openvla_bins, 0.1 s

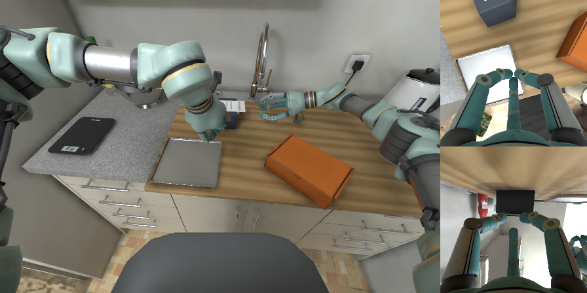R 169 -149 700, -88 9 46, -42 31 -85, 26, tips 0 -21 147, 18 10 147, -18 10 147. L -16 -46 502, 17 30 94, 97 -22 -11, 4, tips 0 10 146, 8 -5 147, -9 -5 146. Base. Head 0 47. Camera 526, 0 -68 -73

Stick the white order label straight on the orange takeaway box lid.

116 126 131 128 128 128 46 128 128 128 128 128 128 128 128 128 128 128 128 128 128 128 8 128 128 128 128 128 128 128 128 128 128 128 128 128 128
